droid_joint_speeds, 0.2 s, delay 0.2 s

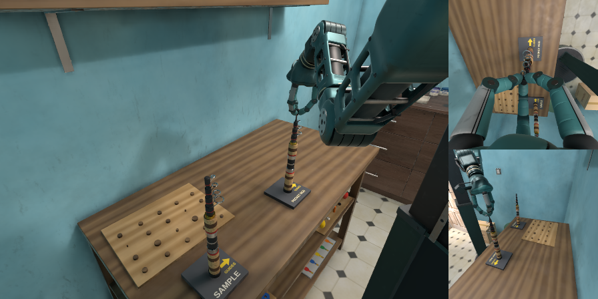R joints 108 35 92 15 -82 165, -54 -527 342, 3 -11 -99, -2 99 -11, 5, tips 0 -10 151, 10 6 152, -9 5 152. Torso joints 823. Base. Camera 316 163 625, -16 -86 -49, -98 20 -3

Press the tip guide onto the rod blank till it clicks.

[0.01, -0.01, -0.01, 0.01, 0.02, -0.01, 0.95, 0.005, -0.004, 0.002, 0.001, 0.000, 0.001, -0.005, 0.005, 0.005, 0.000, 0.000, 0.000, 0.00]
